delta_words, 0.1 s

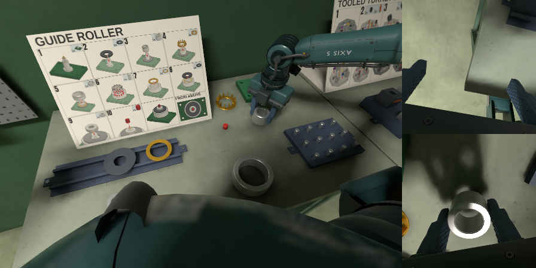R 192 431 419, 1 100 0, 73 -1 -68, 49. L -417 320 79, 0 100 0, 96 0 29, 110. Base. Head -17 52. Camera 466, 0 78 62, 100 0 0

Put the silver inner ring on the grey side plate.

R right 6 up 38 away 25 tipaway 0 close 8 L right 0 B500500500
